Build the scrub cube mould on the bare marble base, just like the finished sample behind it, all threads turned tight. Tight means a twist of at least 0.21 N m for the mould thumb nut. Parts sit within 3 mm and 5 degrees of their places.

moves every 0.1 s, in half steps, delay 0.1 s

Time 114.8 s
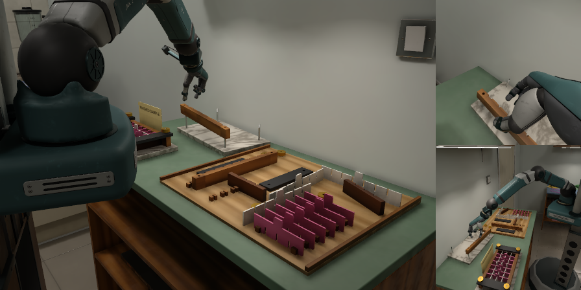C520 R476571574471595513561508579026t515518624i515575625m506544575e457481465

R526476439469472488500
R519482455476480493500
R511492477486488495500
R505498490
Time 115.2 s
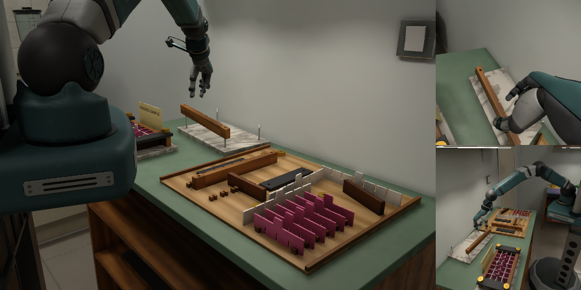C520 R481567562479597490548519586026t515518624i515575625m506543574e459477462

hold
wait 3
R502500500
R502502500
R502502500
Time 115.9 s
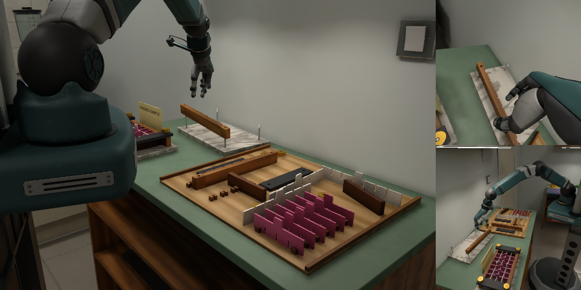C520 R481567562480597488547520586026t515518624i515575625m506543574e459477462

hold
hold
hold
R502480498
R505458490500502500500
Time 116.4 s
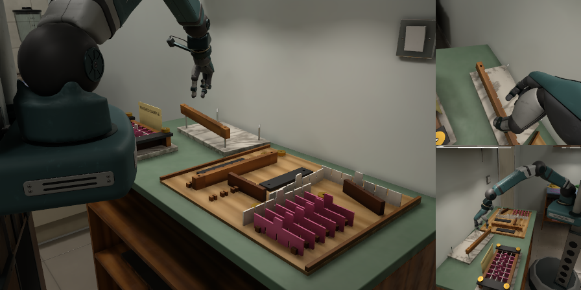C520 R481567562480597488547520586026t515518624i515575625m506543574e459477462

R512444463500506502500
R520446431500512502500
R532464404500516502500
R539484384500518502500
